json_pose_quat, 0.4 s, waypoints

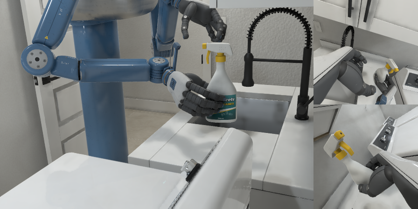R 580 -323 170, 92 21 -33, 22 -97 0, 50, tips 21 29 176, 29 100 178, 5 101 178, -18 101 173, -39 97 155. L 467 -165 351, 24 -70 -67, -92 -38 7, 100, tips 22 -6 177, 30 -127 178, 6 -127 178, -18 -128 173, -38 -126 155. Camera 892 -1422 537, -42 85 -32, 90 43 -5
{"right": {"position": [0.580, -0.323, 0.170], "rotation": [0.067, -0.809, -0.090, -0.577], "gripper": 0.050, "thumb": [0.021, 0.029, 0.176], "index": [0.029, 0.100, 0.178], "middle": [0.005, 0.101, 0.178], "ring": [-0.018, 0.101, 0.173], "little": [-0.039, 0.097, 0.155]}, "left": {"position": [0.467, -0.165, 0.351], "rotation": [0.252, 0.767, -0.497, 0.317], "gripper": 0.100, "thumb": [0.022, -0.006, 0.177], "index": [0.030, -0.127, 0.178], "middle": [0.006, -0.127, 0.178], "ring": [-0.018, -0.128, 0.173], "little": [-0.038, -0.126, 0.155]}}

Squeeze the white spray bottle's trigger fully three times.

{"right": {"position": [0.544, -0.310, 0.181], "rotation": [0.132, -0.793, -0.181, -0.567], "gripper": 0.035, "thumb": [0.024, 0.060, 0.169], "index": [0.029, 0.083, 0.174], "middle": [0.006, 0.092, 0.176], "ring": [-0.018, 0.096, 0.172]}, "left": {"position": [0.483, -0.210, 0.339], "rotation": [0.327, 0.752, -0.397, 0.413], "index": [0.030, -0.128, 0.178], "middle": [0.006, -0.126, 0.178], "ring": [-0.018, -0.127, 0.173], "little": [-0.039, -0.130, 0.154]}}
